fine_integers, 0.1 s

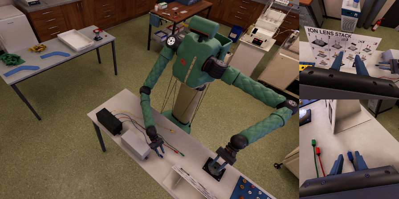R 743 344 38, 6 73 -69, 100 -8 0, 36. L 664 686 334, 74 -1 -67, -1 -100 0, 36. Base. Camera 1249 609 1326, -49 -44 -75, -73 67 8
74298,34392,3841,-18224,-16756,-7881,3621,66403,68613,33377,28644,-58,12750,3638,0,0,0

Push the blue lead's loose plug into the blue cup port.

74350,34883,2498,-18234,-16760,-7898,3621,66405,68617,33377,28641,-60,12752,3638,2,-11,-1
